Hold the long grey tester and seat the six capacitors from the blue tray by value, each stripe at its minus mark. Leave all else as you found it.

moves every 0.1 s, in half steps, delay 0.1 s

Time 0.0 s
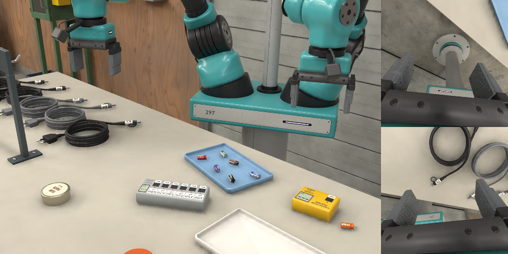C523 R444566498501600500406500535094 L569575456500600500406500535094

hold
L488504496506498499500
R502500501 L464510492516494499500
L429518482529488496500
L401526475542482493500
L383532472548480490500
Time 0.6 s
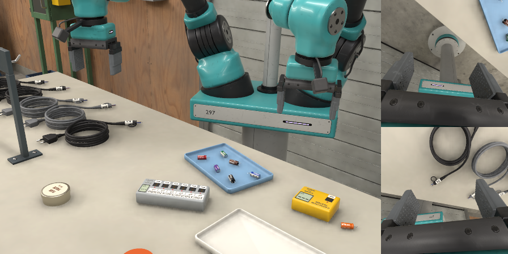C523 R445566498501600500406500535094 L555579452502598521404497526094

L382532474547480489500
L388530475544482489500
L400526476541484490500
L427520483530490492500
L464512492516494494500
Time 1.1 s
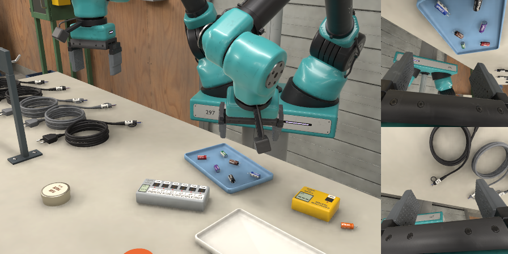C523 R445566498501600500406500535094 L528586446505582557401499511094

R500500500 L490502498
hold
L500500500
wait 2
R505502486495496497500 L496500502495490494460
R513504468489490492460 L490502508487474484460
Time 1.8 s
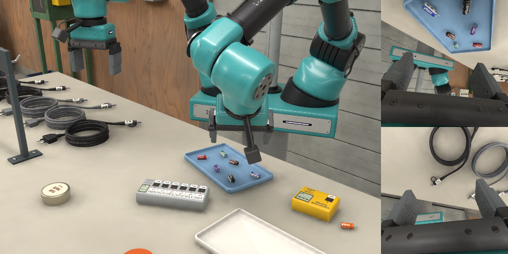C523 R445566497501600500406501535094 L526586446505581558400501509093

R525508440480482486460 L482504515475452473460
R534510416472474481460 L478506521466432464460
R538512407466470479460 L477506523465424466460
R542512402462470478460 L477504523465422470460
R542512402460472480460 L478504521467424477467
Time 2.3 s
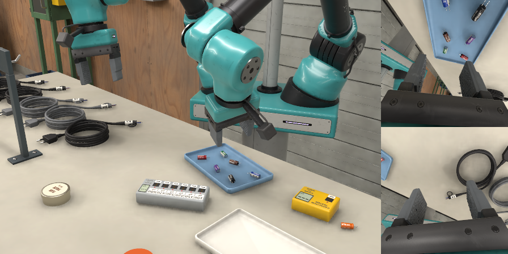C523 R453568478519596479403521512059 L521588450503592538415522453048

R538512404460472484466 L478506521469426481500
R538512407460474487500 L478506521470426484500
R537510409460476487500 L479512520471426489500
R537510409459476486500 L480518518472430495500
R539512403455476488500 L483530517477438498500
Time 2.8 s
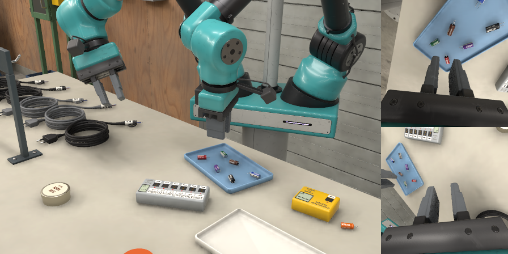C523 R463571452539579453408533479021 L515590456501599511469511406020

R542512398451478490500 L487540515483452500500
R542512402452480491500 L491544509488468499500
R531510424461486493500 L495534504
R520506450472490495500 L500522500
R510502475
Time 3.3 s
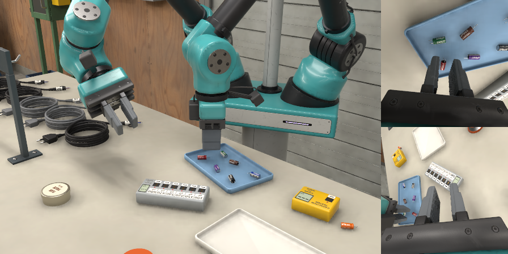C523 R473575429554554435416526452021 L513600458500600500500500400020

L500502500
R501498498498500499500
R500500500
hold
hold
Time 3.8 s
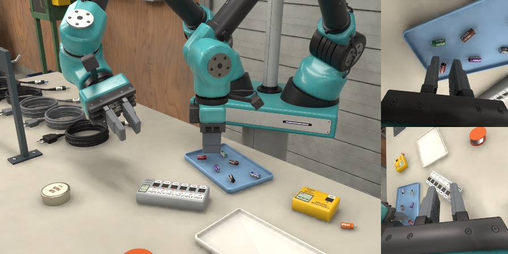C523 R473575427555551434417524450021 L513600458500600500500500400020

hold
L500506500500498500495
L500512500
L500516500
L500518500
L500520500
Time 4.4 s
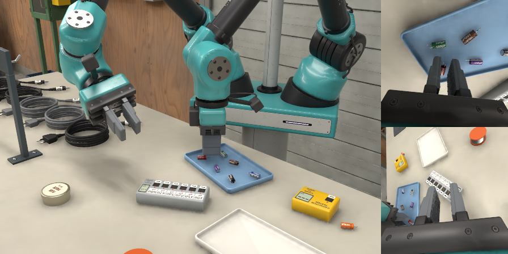C523 R473575427555551434417525450021 L513602458500600500500500400015

L500518500
L501510498
L501504498500498500485
hold
hold
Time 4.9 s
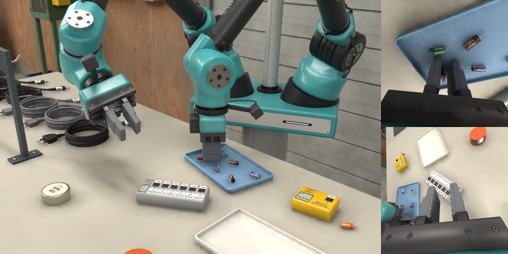C523 R473575427555551434417525450021 L513606458500600500501500400009

hold
L500498500
L500486500
L498472499500502503500
L493460493503504507500
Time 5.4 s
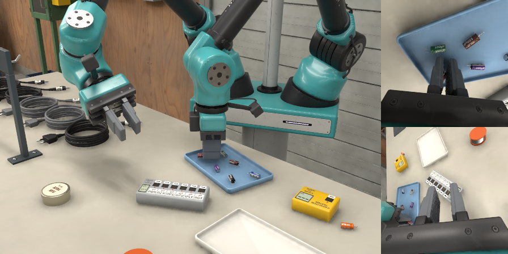C523 R473575427555551434417525450021 L513603458500600500501500400008

L488452482505508513500
L474456460511516530500
L462460439515522545500
R501500498 L452472430515526555500
R504500498 L447482426514528561500
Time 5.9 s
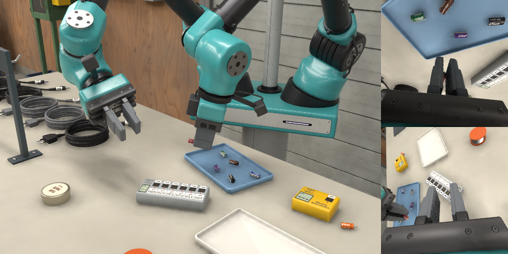C523 R473575427555551434417525450021 L505592446470594512483507402008

R509500497 L446490423511528564500
R523500492 L441488417510528570500
R534500487 L436488414506526575500
R536502486 L446490431503518563500
R531500487 L462492449501512547500
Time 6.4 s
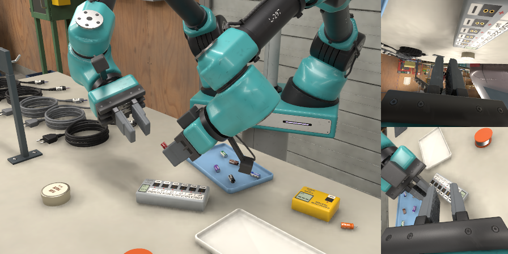C523 R480575424555551434417525450021 L489589425426560530459495409008

R520498492 L478496475502506526500
hold
R502500501
R500500500 L502502501500500500500
hold
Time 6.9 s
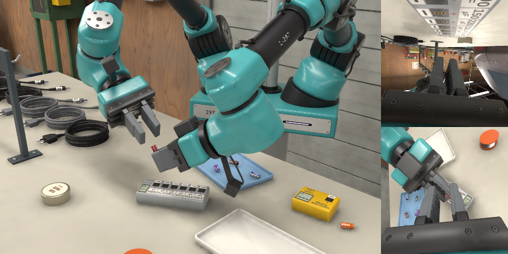C523 R483575423555551434417525450021 L486588422421551532457491410008

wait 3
L498500499
hold
R498500499
hold
hold
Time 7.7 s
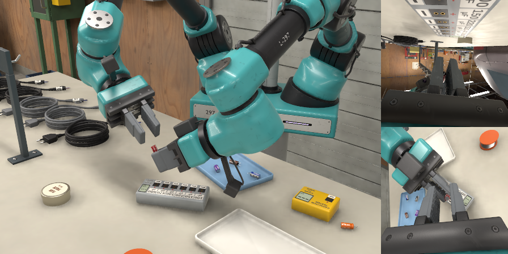C523 R482575423555551434417525450021 L486588422421551532457491410008

R500502500500498500497
R503504500497496500500
R504508498496494502500
R507512497494492501500
R508514496494490501500
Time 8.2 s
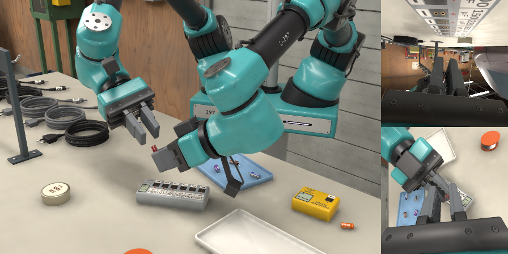C523 R483576423557550435419523446018 L486588422421551532457491410008

R508516496
R506512495
R505508496
hold
hold
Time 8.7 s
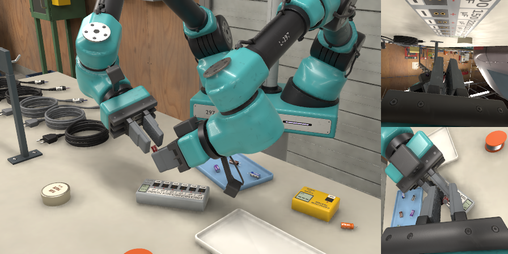C523 R485579422559549436421521443018 L486588422421551532457491410008

R500500500500500500482
hold
hold
hold
L500500500500500500514
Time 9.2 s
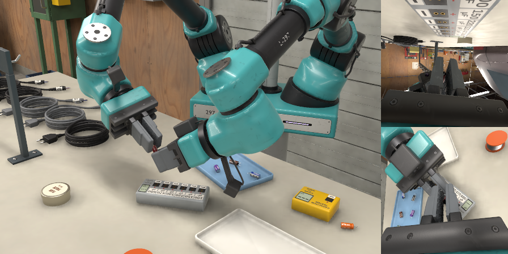C523 R485579422559549436421521443008 L486588422421552532458491410008

hold
hold
hold
L500500500500500500540
L507498497500500500540
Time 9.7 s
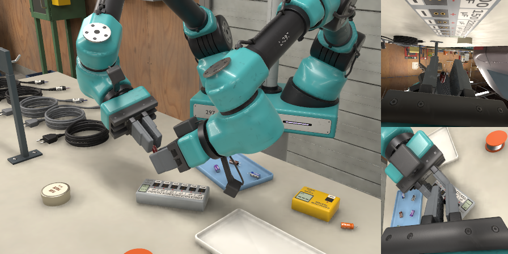C523 R485579422559549436421521443008 L486588422421552532458491410027

L513496495500500500537
L524500490499498494500
L531506487499494487500
L536512486498488479500
L541518487498484472500
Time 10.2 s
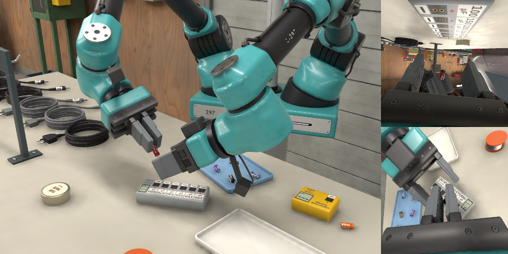C523 R485579422559549436421521443008 L492589420423557530460493409068

L542522485497482469500
L539524486498482472500
L532518488497484476500
L523514492497488483500
L512506496497494491500
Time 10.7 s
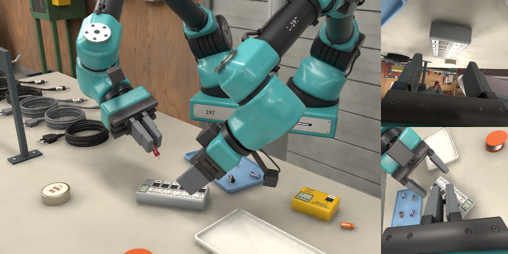C523 R485579422559549436421521443008 L502594416436575517474500404068

hold
hold
hold
R497502498515508503500 L498510499
R496506495530518506500 L498518499
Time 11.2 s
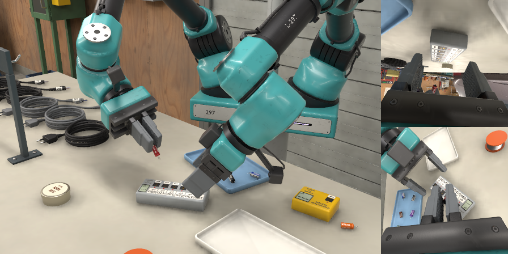C523 R484579422559550436420522444008 L503595416437576516475499403068

R497510493535524510500 L500520500
R496512495535528512500 L500518500
R493510495536530515500 L500518500501500498494
R493510495532532517500 L500516500
R493510495526532518500 L500512500
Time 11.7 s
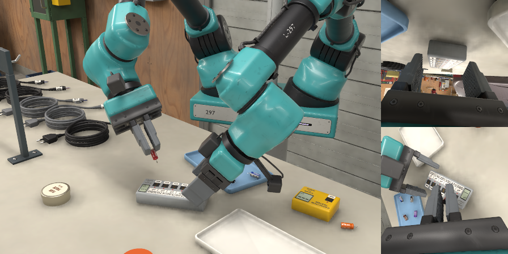C523 R483582421539574445408527472008 L503600416438577516475500403062

R495508497521532519500 L500510500
R494510498518532520500 L500508500500500500478
R497510498512532518500 L500504500
R498510499506530516500
R500510500503528517500
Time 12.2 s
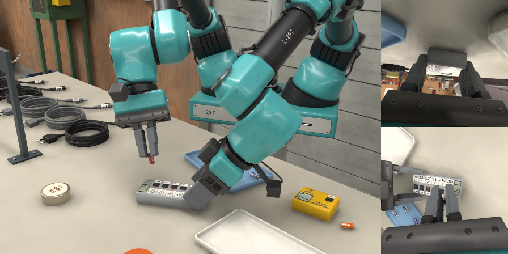C523 R482585420510587452401514504008 L503602416438577516475500403055

R498512499503526517500
R501518498499524516500
R506524499495522514500
R508526499494514508500
R507522497
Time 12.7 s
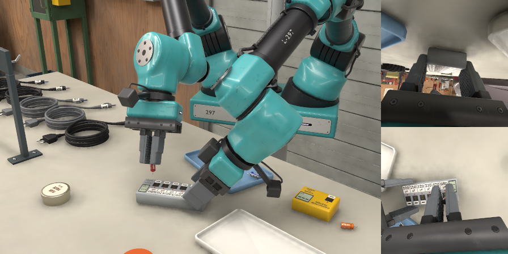C523 R483590420487587452403500526008 L503602416438577516475500403054

R503514500
R502508501
hold
hold
hold
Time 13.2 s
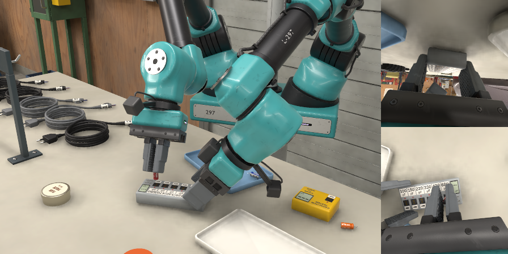C523 R483592420487586452403500526008 L503602416438577516475500403054

R500504500501500498500
R500508500
R500506500501500498500
R500504500
R500504500
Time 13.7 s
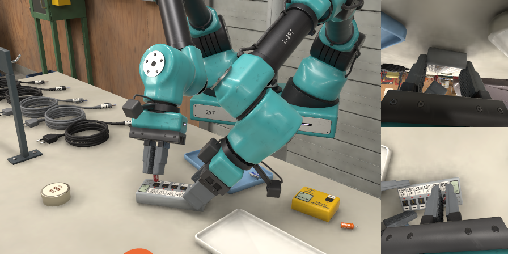C523 R483594420488587452403501526008 L503602416438577516475500403054

R500506500
R500508500
R500508500
hold
hold
R500510500500490500500
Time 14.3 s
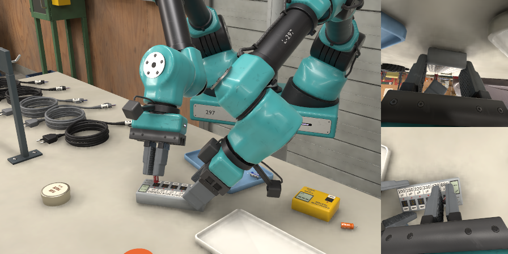C523 R483594420488587452403501526008 L503602416438577516475500403054

R503510500500484500500
R500510500500496500500
R497510500500514500500
R497510500501522498500
R497510500503520500500
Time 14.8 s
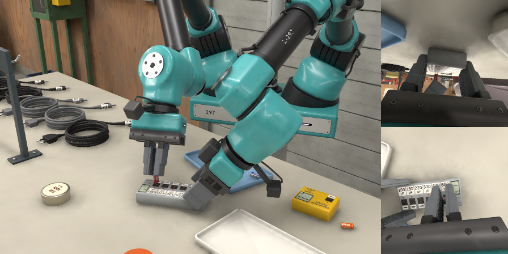C523 R483594420487587452404501527008 L503602416438577516475500403054

R500510500500504500500
R501510498500488500500
R500514500500488500500
R500514500
R500510500
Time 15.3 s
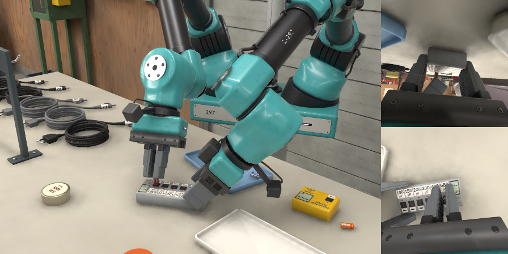C523 R483596420487587452404501526008 L503602416438577516475500403054

R500512500
hold
hold
R500508500
R500504500503500500510 L500500500500500500513
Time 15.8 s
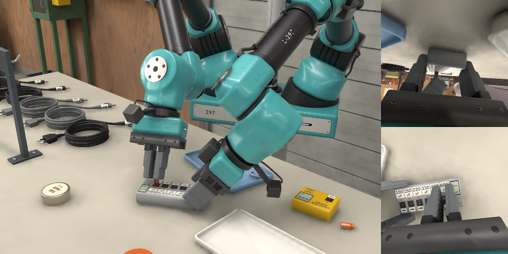C523 R483596420487587452404501526008 L503602416438577516475500403054

hold
hold
hold
R500498500 L500498500
R500488500 L500484500
R500476500 L502464497
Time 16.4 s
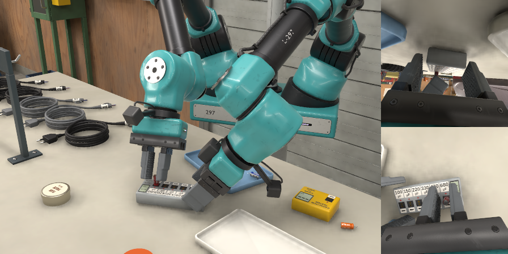C523 R483596420488587453404501526018 L503602416438577516475500403067

R502466501499496502500 L518442478
R503462502502492504503 L538430456
R507472507508480510500 L560430432
R512488514510466517500 L571444416497502500500
R517496517514448525500 L576454409486512502500
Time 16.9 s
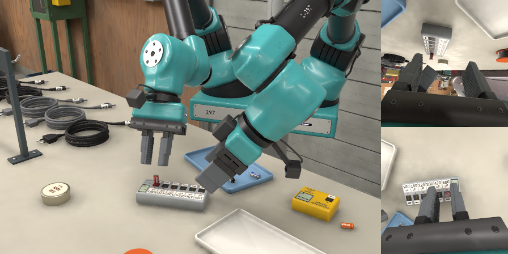C523 R484589421488588454401495515021 L512585405438577516475500403067

R522498520520434531500 L570462417473522503460
R524502524521426532500 L547478447457536502460
R525502527521422532500 L522490476443548502460
R526502526520420531500 L507496490437554500465
R527502524521418529500 L503500495435556499500
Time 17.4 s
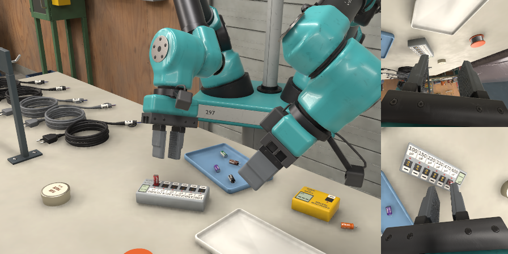C523 R490588428490592462418471450021 L525578390440580506447466422041

R523502526522418528500 L500498500435558496500
R525502527522416525500 L499500502435560491500
R528502527520414524500 L499500502435560489500
R526502526518414523500 L500500500440554488500
R526502526518414520500 L500498500452546488500
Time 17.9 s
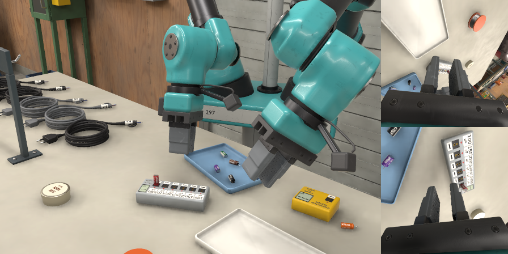C523 R498589435493596474486473405021 L526578390444582489418443491020

R528502527519410518500 L498500499464536489500
R528500527519408515500 L500500500479520492500
R527500528518408513500
R528502527518408510500
R528502527518406510500 L500500500500500500500
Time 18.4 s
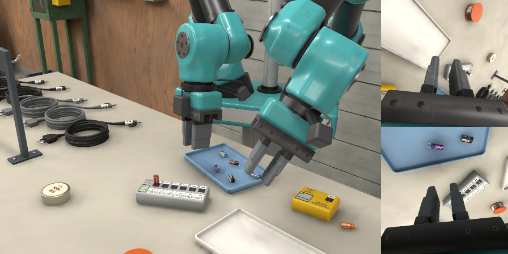C523 R505589442497599485567491426021 L526578390446582482416450522020

R527502528516406509500
R527502528515408503500
R524508524513418502500
R521518519512432501500
R514530515507450500500
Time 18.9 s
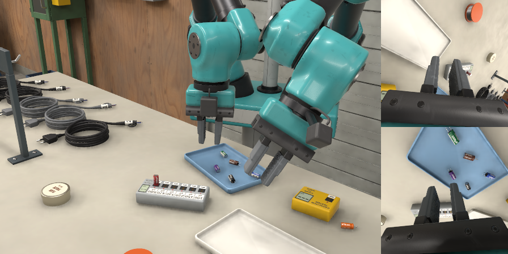C523 R512591449499600497600501498021 L526578390446582482416450522020

R507542507506470499500
R504542505503484500500
R502532501
R500518500
hold
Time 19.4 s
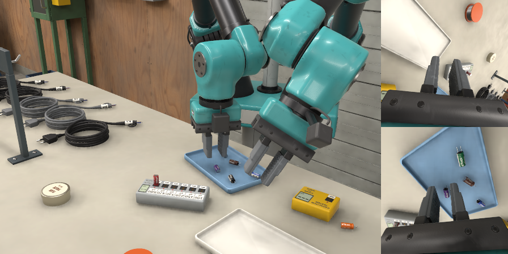C523 R514600451500600500598500519021 L526578390446582482416450522020

hold
R500500500500500500494
R500504500
R500510500
R500516500500502500500
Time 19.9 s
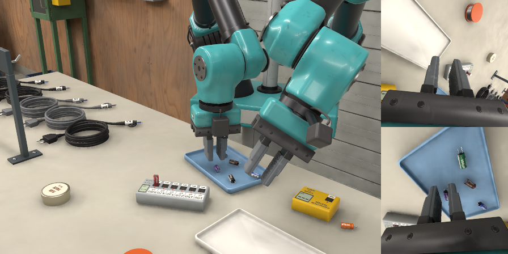C523 R514601451500600500598500519015 L526578390446582482416450522020

R500518500
R500518500
R500516500
R501510498
R501504498500502500485
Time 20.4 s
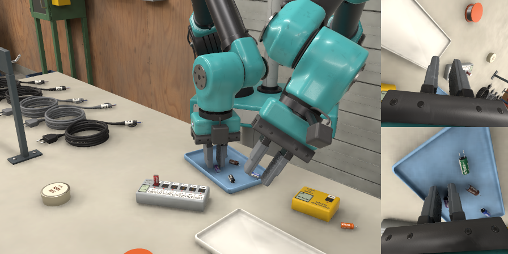C523 R514605451500600500598500518015 L526578390446582482416450522020

hold
hold
hold
R500498500
R500486500
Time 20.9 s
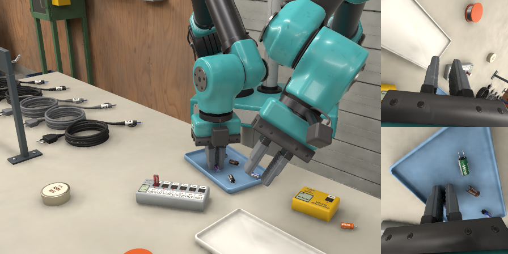C523 R514605451500600500598500517009 L526578390446582482416450522020

R500472500
R500460500500502497500
R500454500500506497500
R500456497500514497500
R501466496501526496500
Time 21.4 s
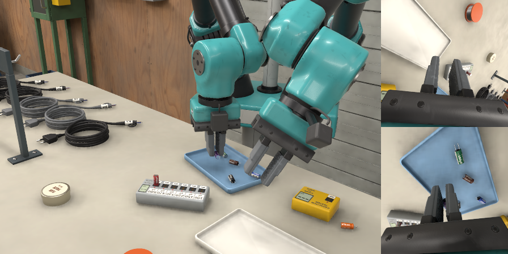C523 R514595450502600500599499512009 L526578390446582482416450522020

R500480493501538491500
R500490493502550490500
R500496490504562488500
R501494484506572485500
R500494478508584481500
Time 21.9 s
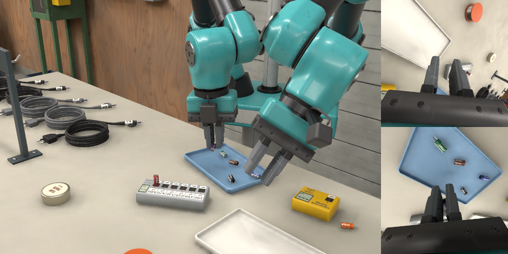C523 R514592448512599499591489461009 L526578390446582482416450522020

R500492476512592479500
R497490473518598478500
R493488471522602476500
R490490466526604477500
R487490466530600477500
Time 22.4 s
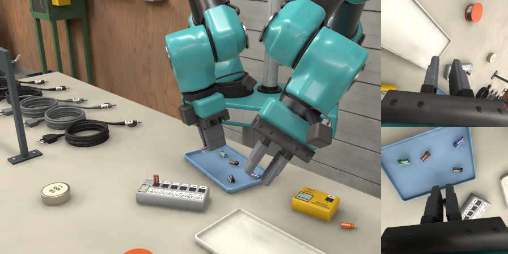C523 R513589440530595497520490403009 L526578390446582482416450522020

R484490467534598475500
R480492466538598473500
R477494467543598474500
R476496468546594473500
R473498472550592474500
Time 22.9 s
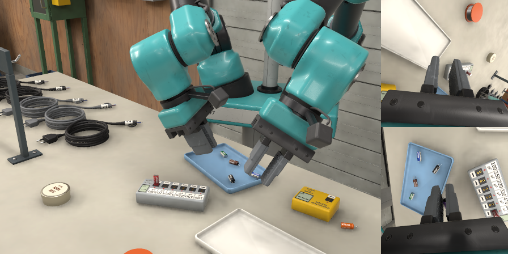C523 R507587431549587495438531428009 L526578390446582482416450522020

R471500475553592473500
R472502478556588473500
R470504479561586472500
R473506483565582470500
R473506486567580471500
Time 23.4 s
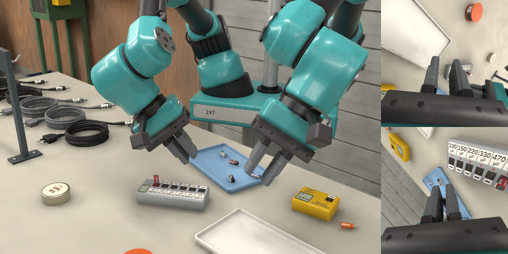C523 R500588425566575494427565519009 L526578390446582482416450522020

R475506490571578472500
R479506492574574471500
R479506495577570471500
R482506497579568470500
R486502500576560472500 L496500502
